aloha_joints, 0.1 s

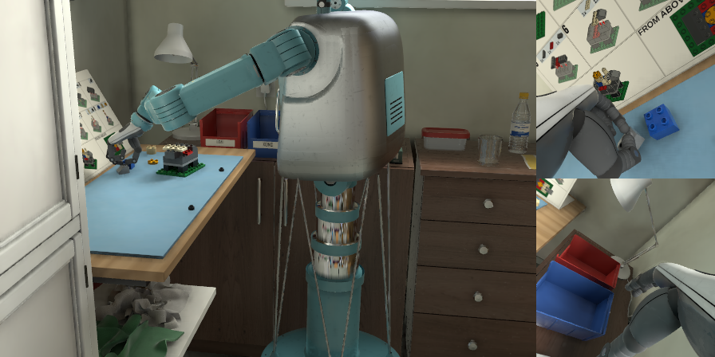R joints -9 59 65 131 82 -109 13, 300 -468 284, 0 0 -100, 100 0 0, 96, tips 15 -12 123, 21 106 124, 4 106 125. L joints 66 32 -76 86 28 -83 87, 584 220 25, 0 0 -100, -85 -53 0, 0, tips 18 -35 106, 19 -55 108, 6 -44 70. Torso joints 333. Base. Camera -590 1696 557, 41 -86 -29, -90 -43 0
[1.152, 0.564, -1.321, 1.501, 0.493, -1.441, 1.526, 0.00, 0.018, -0.035, 0.106, 0.019, -0.055, 0.108, 0.006, -0.044, 0.070, -0.159, 1.034, 1.142, 2.281, 1.423, -1.895, 0.221, 1.00, 0.015, -0.012, 0.123, 0.021, 0.106, 0.124, 0.004, 0.106, 0.125, 0.333, 0.000, 0.000, 0.000]

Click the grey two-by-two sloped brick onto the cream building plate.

[1.144, 0.586, -1.318, 1.531, 0.491, -1.445, 1.532, 0.00, 0.018, -0.038, 0.104, 0.019, -0.052, 0.106, 0.006, -0.044, 0.067, -0.159, 1.034, 1.142, 2.281, 1.423, -1.895, 0.221, 1.00, 0.015, -0.012, 0.123, 0.021, 0.106, 0.124, 0.004, 0.106, 0.125, 0.333, 0.000, 0.000, 0.000]
